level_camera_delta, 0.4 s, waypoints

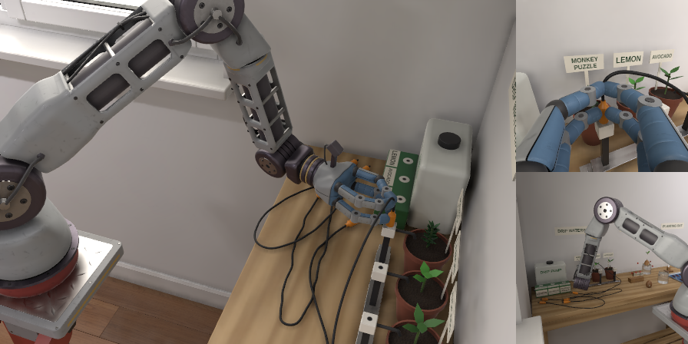R 238 664 709, 78 1 -63, -63 0 -78, 0, tips 19 -2 145, 18 7 146, -18 11 145, -18 -8 145. Base. Camera 809, 0 63 77, 100 0 0

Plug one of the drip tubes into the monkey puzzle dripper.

R500503500500500500522t499483502i500512501m500509502r500487502 B500500500
